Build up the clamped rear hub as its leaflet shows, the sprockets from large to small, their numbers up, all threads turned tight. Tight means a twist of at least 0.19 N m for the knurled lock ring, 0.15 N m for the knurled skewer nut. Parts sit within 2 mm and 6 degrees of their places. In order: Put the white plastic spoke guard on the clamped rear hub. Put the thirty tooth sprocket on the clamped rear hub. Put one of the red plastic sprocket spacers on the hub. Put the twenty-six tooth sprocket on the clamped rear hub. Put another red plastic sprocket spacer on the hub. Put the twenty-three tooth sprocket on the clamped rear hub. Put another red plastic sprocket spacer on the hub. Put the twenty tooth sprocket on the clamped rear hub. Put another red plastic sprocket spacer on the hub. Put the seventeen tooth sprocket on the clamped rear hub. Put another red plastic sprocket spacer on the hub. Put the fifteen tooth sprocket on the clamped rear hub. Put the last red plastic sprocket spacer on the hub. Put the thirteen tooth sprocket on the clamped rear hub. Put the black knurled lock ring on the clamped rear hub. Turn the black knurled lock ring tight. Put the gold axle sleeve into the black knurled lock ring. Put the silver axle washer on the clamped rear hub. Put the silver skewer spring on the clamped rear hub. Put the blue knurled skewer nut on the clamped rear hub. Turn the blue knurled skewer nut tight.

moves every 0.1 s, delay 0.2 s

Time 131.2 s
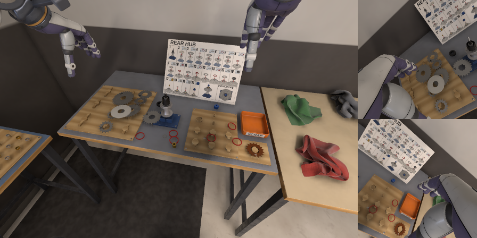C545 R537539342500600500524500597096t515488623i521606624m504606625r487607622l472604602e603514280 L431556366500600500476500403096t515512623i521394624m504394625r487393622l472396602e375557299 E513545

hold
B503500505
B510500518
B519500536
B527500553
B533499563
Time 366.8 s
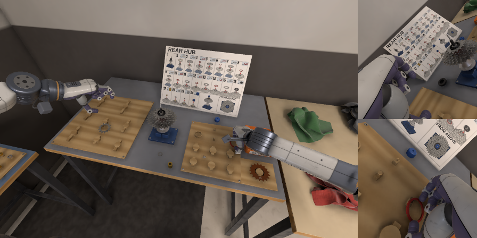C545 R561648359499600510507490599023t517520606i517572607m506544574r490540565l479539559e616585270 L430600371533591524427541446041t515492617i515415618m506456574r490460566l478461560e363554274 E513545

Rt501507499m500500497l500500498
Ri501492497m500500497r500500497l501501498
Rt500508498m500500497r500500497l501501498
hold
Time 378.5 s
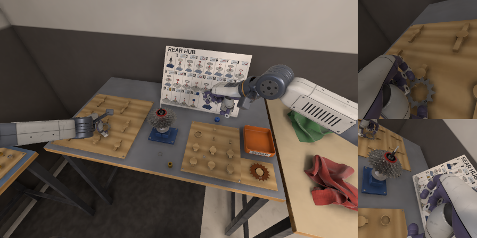C545 R531600362485598514429480568031t516516607i516579608m506544575r490540566l479539560e613567281 L411647383513596527555516418032t515486609i516421609m506456571r490460563l478461557e373562296 E513545

Lt501490498m500500497r500499498l500500498
Lt501489498i502510498m500500497r500499498l500499498
hold
Lt501488497i502512497m500499498r500499498l500499498
L500498500
L500494500
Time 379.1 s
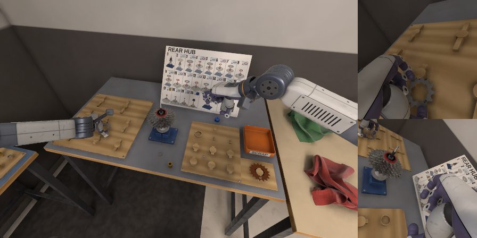C545 R531600362485598514429480568031t516516607i516579608m506544575r490540566l479539560e613567281 L411647383513596526555515418032t515486609i516421609m506456566r490459559l479459553e373562296 E513545

L501485501t500487497m500500498r499499498l500499499
L503476500
L511470499499502500500
L521468497498504500500e499489500
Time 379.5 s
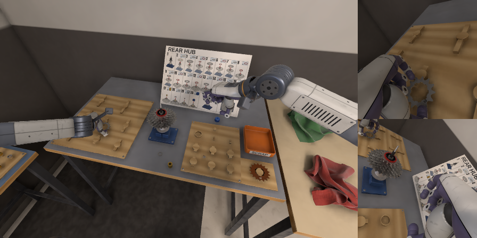C545 R531600362485598514429480568031t516516607i516579608m506544575r490540566l479539560e613567281 L411646383513596526555515418032t516485609i516421609m506455564r490458558l478459552e373561294 E513545

L533467497497505499500
L541465497496506499500
L544464496496507499500
L544463496496508500500
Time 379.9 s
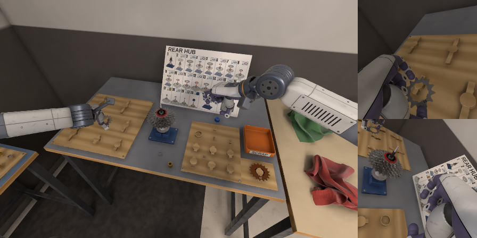C545 R531599362485598514429480568031t516516607i516579608m506544575r490540566l479539560e613567281 L419632382514596524551513415032t515485609i516421609m506455563r490458556l478458551e372557294 E513545

L544464495496507499500
L544464495496507499500
L544464496496507499500e515485519
L544464496496507499500
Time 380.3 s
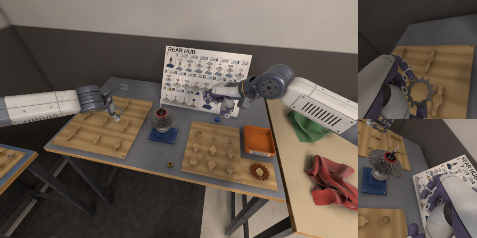C545 R531599362485598514429480568031t516516607i516579608m506544575r490540566l479539560e613567281 L437617380517597517543508410032t515485609i516421609m506455563r490458556l478458551e375554299 E513545

L545465496496508499500
L547468495495509499500
L549475496496508499500
L552482495496506499500
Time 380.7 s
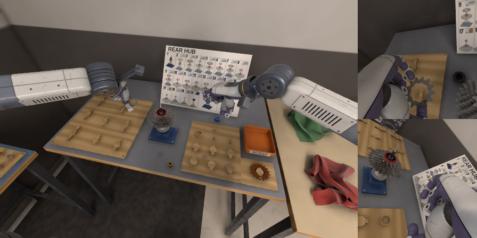C545 R531599362485598514429480568031t516516607i516579608m506544575r490540566l479539560e613567281 L455603377519598510534503406032t515485609i516421609m506455563r490458556l478458551e381548307 E513545

L550495495497505499500e532491526
L544506496497505499500
L527519497
L511527498t502487497r500499499
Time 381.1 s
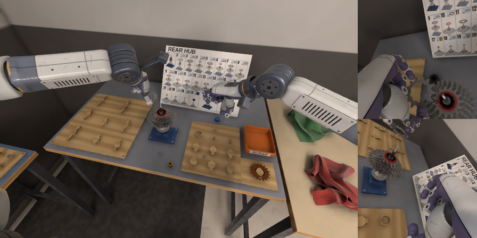C545 R531599362485598514429480568031t516516607i516579608m506544575r490540566l479539560e613567281 L475595375521598503525497403032t515485609i516421609m506455563r490458556l478458551e393544317 E513545

L501531500
L499530500
L499521500
hold
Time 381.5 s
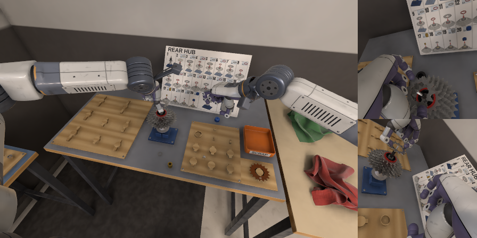C545 R531600362485598514429480568031t516516607i516579608m506544575r490540566l479539560e613567281 L482604374521598500522495403032t515485609i516421609m506455563r490457556l478458551e398547321 E513545

hold
hold
hold
hold
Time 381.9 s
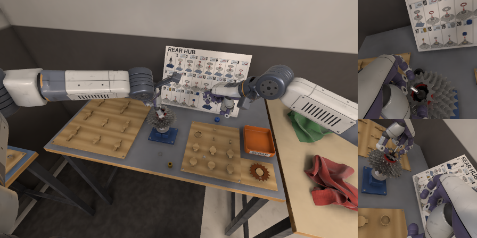C545 R531600362485598514429480568031t516516607i516579608m506544575r490540566l479539560e613567281 L482611374522598500522495403032t516485609i516421609m506455563r490457556l478458551e399550321 E513545

hold
L500499500
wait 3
L499506499504501502500
L499511497507501503500e502502501
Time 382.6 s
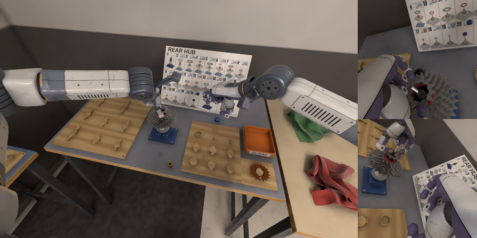C545 R531600362485598514429480568031t516516607i516579608m506544575r490540566l479539560e613567281 L482610374522598500522496403032t516485609i516421609m506455563r490457556l478458551e399550321 E513545

L500510496506501502500
L500504499
hold
L499501502
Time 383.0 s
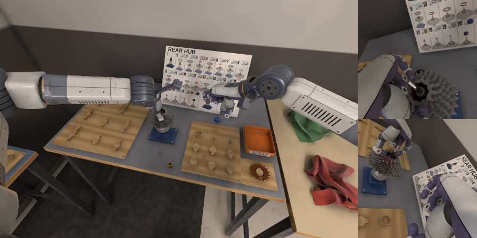C545 R531600362485598514429480568031t516516607i516579608m506544575r490540566l479539560e613567281 L482613373519598507521503402032t516485609i516421609m506455563r490457556l478458551e399550321 E513545

L500500502
L500500502
L500500501498500500500
L500500501496500499500
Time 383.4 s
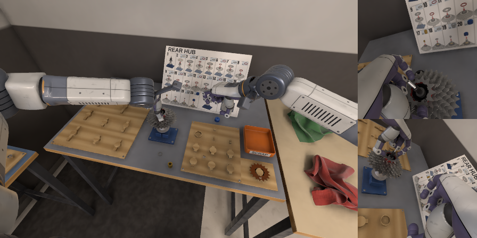C545 R531600362485598514429480568031t516516607i516579608m506544575r490540566l479539560e613567281 L481614374519598507521503402032t516485609i516421609m506455563r490457556l478458551e399551321 E513545

L500500500495500499500
L500501500496500499500
hold
hold
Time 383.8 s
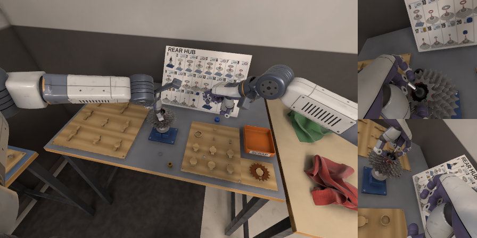C545 R531600362485598514429480568031t516516607i516579608m506544575r490540566l479539560e613567281 L481614374520598504521500402032t516485609i516421609m506455563r490457556l478458551e399551321 E513545

hold
hold
L500498500t500493499i501506499
L500496500t500501500i500501500
Lt500503503i500498503
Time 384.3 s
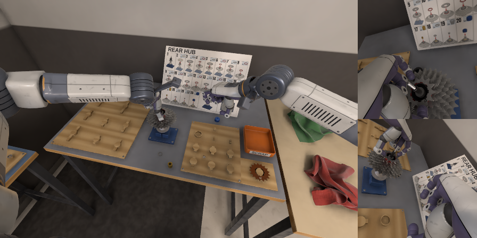C545 R531600362485598514429480568031t516516607i516579608m506544575r490540566l479539560e613567281 L481614374520598501521497402032t516485609i516421609m506455563r490457556l478458551e399551321 E513545

Lt500503505i500497505
Li499497505m500501502r500501502l500501501
Lt499501502m500501506r500502504l500502503
Li499500500r500503505l501502506
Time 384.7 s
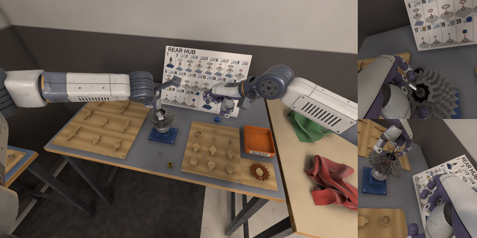C545 R531600362485598514429480568031t516516607i516579608m506544575r490540566l479539560e613567281 L481613374520598501521497402036t516488612i516418613m506455563r490457556l478458551e399550321 E513545

L500496500499500500500t500495493i500504493m500500509r500502508l501502507
L500489499i501504493m500500507
L500477500i501504495
L498465500t500500499i500501500
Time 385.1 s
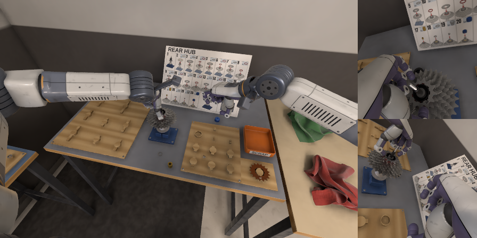C545 R531600362485598514429480568031t516516607i516579608m506544575r490540566l479539560e613567281 L481612374520598501521496402032t516486610i515421610m506457571r490460563l479461558e399550321 E513545

L487465506500505500500t501495499i501505499m500500499r500499500l500500499e486484489
L469479513500513500500t500499500i500501500m500499500r500500501l501500500
L458499521500520499500t501495499i501505499m500500499r500500499l500500499
L459516527501524499500t500501500i500499500m500500501r500500501l500500501
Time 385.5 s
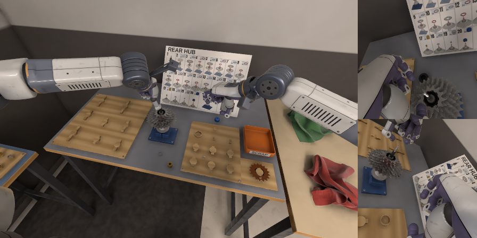C545 R531600362485598514429479568031t516516607i516579608m506544575r490540566l479539560e613567281 L478600375520598500516496401026t516482607i516425607m506456574r490460565l478461559e396545320 E513545

L473530530502525499500
L491540531502525499500
L505547530502524500500e515515515
L510549528502522500500e524518521
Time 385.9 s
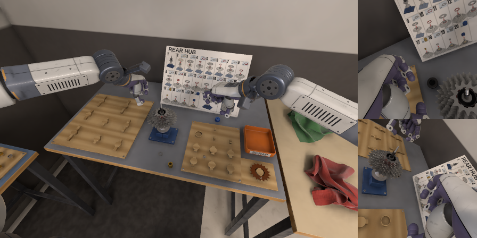C545 R531599362485598514429480568031t516516607i516579608m506544575r490540566l479539560e614567281 L465607386520598494484497401026t516481606i516425607m506456574r490460566l478461560e387549312 E513545

L511549527502521500500
L512549527501521500500
L510538522501517499500
L506521511
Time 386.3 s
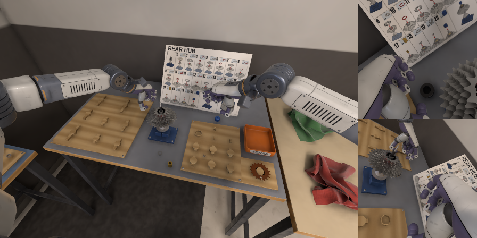C545 R531599362485598514429480568031t516516607i516579608m506544575r490540566l479539560e613566282 L467623395518598490458498409027t516482606i516424607m506456575r490460566l478461560e394556319 E513545

L502506502
hold
hold
L502515504501500501500
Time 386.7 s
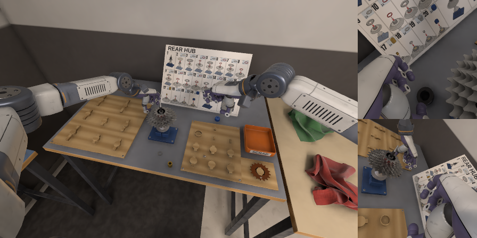C545 R531598362485598514429480568031t516516607i516579608m506544575r490540566l479539560e613566281 L470633401518598488445499417027t516482606i516424607m506456575r490460566l478461560e402564323 E513545

L504529507
L505532506
L503523504
L501516502501500500500
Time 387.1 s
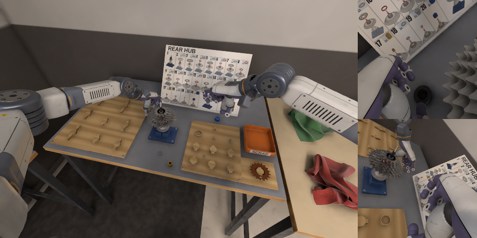C545 R531598362485598514429480568031t516516607i516579608m506544575r490540566l479539560e613566281 L471640403517598488445500417027t516482606i516424607m506456575r490460566l478461560e405567323 E513545

L501513501
L500509501
L500506500
hold
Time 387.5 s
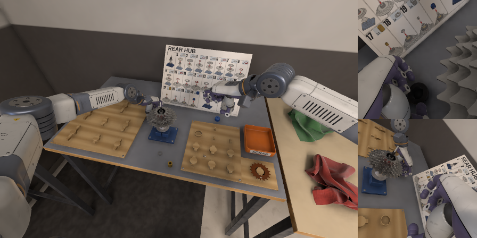C545 R531598362485598514429480568031t516516607i516579608m506544575r490540566l479539560e613566282 L472647403517598489444500417027t516482606i516424607m506456575r490460566l478461560e408572324 E513545

L500501500
hold
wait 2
Lt500495500i501510501
hold
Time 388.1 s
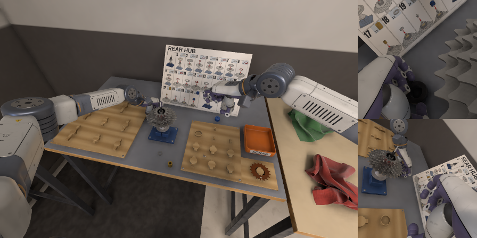C545 R531598362485598514429480568031t516516607i516579608m506544575r490540566l479539560e613566282 L472648403517598489445500417027t516482606i516424607m506456575r490460566l478461560e408573324 E513545

Li500505500
Lt500501500i500501499
Lt500498499i500503498m500500498r500500498l501500498
Li501504498m500500497r500500497
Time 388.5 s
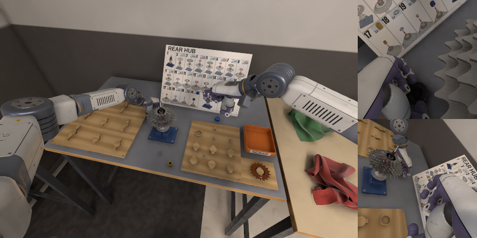C545 R531598362485598514429480568031t516516607i516579608m506544575r490540566l479539560e613566282 L472648403517598489444500417020t516479607i517431608m506456575r490460566l478461560e408573324 E513545

Lt501496499i501505499m500500497l501500497
Lm500500497r500500497
Lt500496498i501506498m500500497l500499498
Lt500495498i501507497m500500497r500499498l500499498
Lt499495498i501508497m500500497r500499498
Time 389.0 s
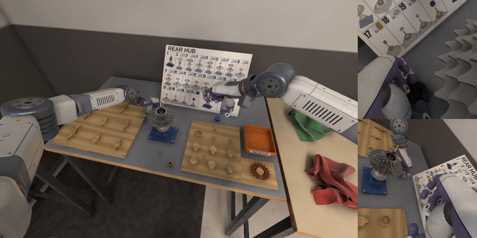C545 R531598362485598514429480568031t516516607i516579608m506544575r490540566l479539560e613566282 L472648404517598489445500417020t517478607i517431608m506456571r490460563l479461557e408573324 E513545

hold
Lt499493498i501509497m500500498r500499498l500499498
hold
L500501500t500492497i502510496m500499498r500499498l500499498
hold
L500498500t500491496i502512495m500499498r500499498l500499498
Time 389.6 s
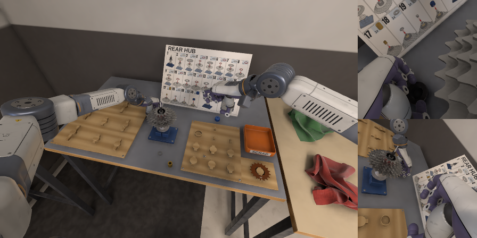C545 R531598362485598514429480568031t516516607i516579608m506544575r490540566l479539560e613566282 L472648404517598489445500417020t517478607i517431608m506456567r490459560l478459554e408573324 E513545

L500493500
L500483500
L501473499m500500499r499499498e493482501
L502463496e489476499
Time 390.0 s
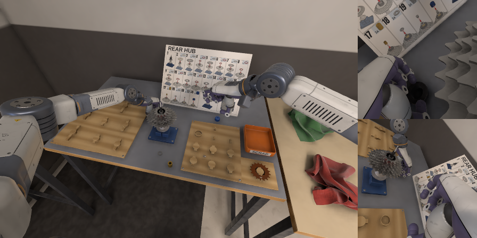C545 R531598362485598514429480568031t516516607i516579608m506544575r490540566l479539560e613566281 L472647403517598489444500417020t517478607i517431608m506455564r490458558l478458552e408572324 E513545

L503456494e487474497
L503450491500499500500e484472494
L504445490e486472495
L504442489499499500500e487471494
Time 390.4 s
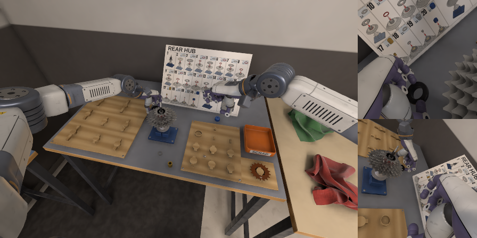C545 R531598362485598514429480568031t516516607i516579608m506544575r490540566l479539560e613566281 L473633402517598489445500417020t517478607i517431608m506455563r489457556l478458551e404564324 E513545

L505442487499499500500e489474494
L507444483e489473492
L509449476500499500500
L513463465500498500500
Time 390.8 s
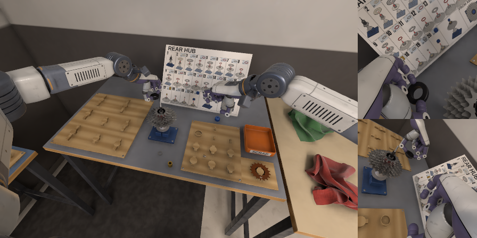C545 R531598362485598514429480568031t516516607i516579608m506544575r490540566l479539560e613566281 L474610398517598489446500416020t517478607i517431608m506455563r489457556l478458551e398553321 E513545

L517478456
L518496454499499500500
L515508460
L509521476
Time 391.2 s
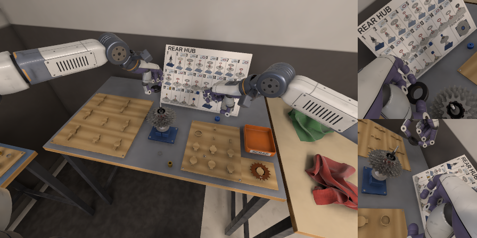C545 R531598362485598514429480568031t516516607i516579608m506544575r490540566l479539560e613566282 L479595385517598490448501415020t517478607i517431608m506455563r489457556l478458551e393544317 E513545

L504529491e499506500
L500533500
L500530501
L500519500
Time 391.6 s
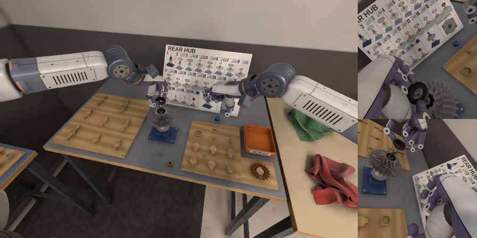C545 R531598362485598514429480568031t516516607i516579608m506544575r490540566l479539560e613566282 L483601374517598490449500414020t517478607i517431608m506455563r489457556l478458551e391546315 E513545

L500508499
hold
hold
hold
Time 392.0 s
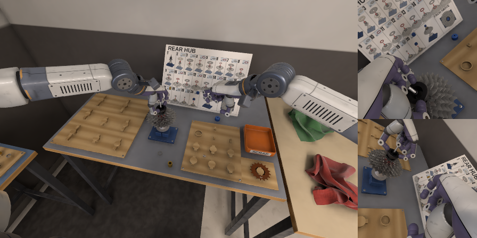C545 R531598362485598514429480568031t516516607i516579608m506544575r490540566l479539560e613566281 L483609374517598490448500414020t517478607i517431608m506455563r489457556l478458551e391549316 E513545

hold
L499501501500500499500
L499502501
L499502501500500499500t498490496m500500499
L500502500
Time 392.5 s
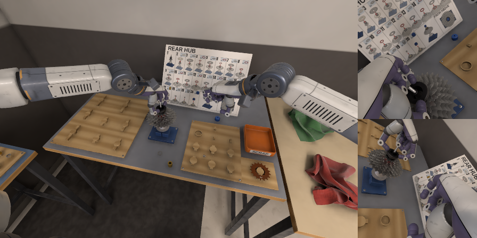C545 R531598362485598514429480568031t516516607i516579608m506544575r490540566l479539560e613566282 L483610374518598490448500414020t517478607i517431608m506455563r489457556l478458551e391549316 E513545

L500502500
L500502500
L500502500
L500500500
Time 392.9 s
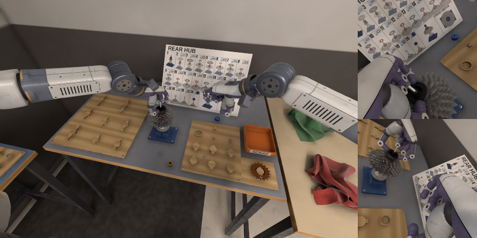C545 R531598362485598514429480568031t516516607i516579608m506544575r490540566l479539560e613566282 L483611374518598490448501414020t515478607i517431608m506455563r489457556l478458551e391549315 E513545

hold
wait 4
L500500501500513500500
L500500501500527500500t501489496i502514494
L500500501500535500500i503515494
